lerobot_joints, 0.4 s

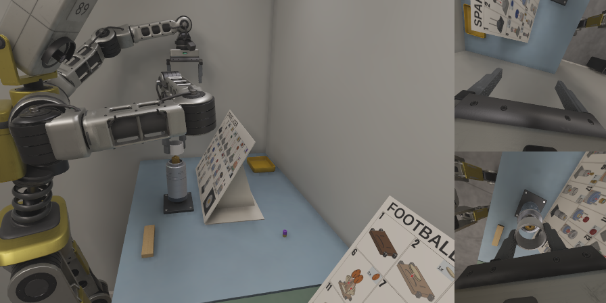R joints 95 16 -85 100 -84 96 -25, 387 -1 1070, 0 0 -100, 94 34 0, 54. L joints 129 25 -128 48 -52 101 -92, 547 281 1241, 0 0 -100, -96 27 0, 110. Torso joints 467. Base. Camera 87 -863 1397, 47 81 -35, 87 -50 1
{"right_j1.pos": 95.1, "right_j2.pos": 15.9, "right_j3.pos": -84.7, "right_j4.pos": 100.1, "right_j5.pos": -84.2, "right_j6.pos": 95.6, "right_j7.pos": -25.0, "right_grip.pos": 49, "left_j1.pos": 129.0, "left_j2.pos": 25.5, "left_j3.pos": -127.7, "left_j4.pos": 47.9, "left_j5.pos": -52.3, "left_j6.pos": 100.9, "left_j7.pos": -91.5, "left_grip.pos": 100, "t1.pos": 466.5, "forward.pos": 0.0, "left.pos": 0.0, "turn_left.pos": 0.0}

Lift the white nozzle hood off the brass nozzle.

{"right_j1.pos": 105.4, "right_j2.pos": 18.5, "right_j3.pos": -82.2, "right_j4.pos": 98.8, "right_j5.pos": -73.7, "right_j6.pos": 99.8, "right_j7.pos": -5.2, "right_grip.pos": 40, "left_j1.pos": 128.9, "left_j2.pos": 25.6, "left_j3.pos": -127.8, "left_j4.pos": 48.4, "left_j5.pos": -52.4, "left_j6.pos": 100.6, "left_j7.pos": -91.3, "left_grip.pos": 100, "t1.pos": 468.7, "forward.pos": 0.0, "left.pos": 0.0, "turn_left.pos": 0.0}
